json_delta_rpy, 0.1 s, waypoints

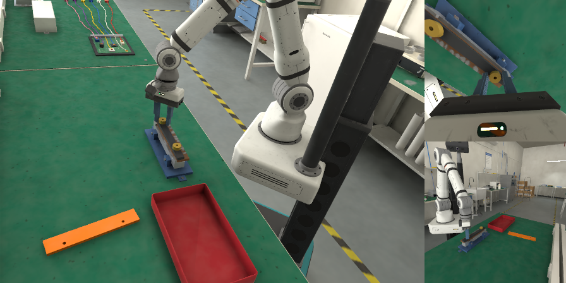R 409 254 81, 1 1 -100, 99 11 1, 31. Base. Camera -50 1059 689, 26 -77 -59, -89 -42 15

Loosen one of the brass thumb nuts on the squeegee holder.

{"arm": {"position": {"x": -0.5, "y": -0.3, "z": 0.1}, "rotation": {"roll": 0.2, "pitch": 0.3, "yaw": -40.7}}}
